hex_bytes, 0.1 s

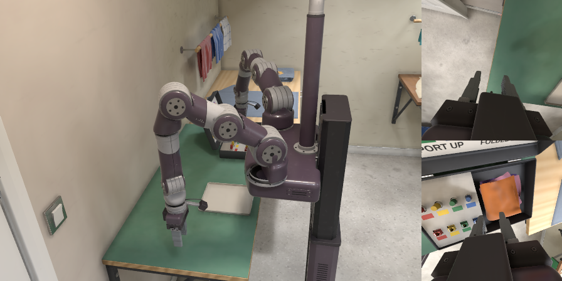R 132 906 1905, 6 96 26, 20 -27 94, 34. L -153 880 969, 1 100 0, 21 0 98, 48. Base. Camera 1040, -3 47 88, 100 6 0

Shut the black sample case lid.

8017FB7F680A7F77FDA468008008008008008007DC800800800
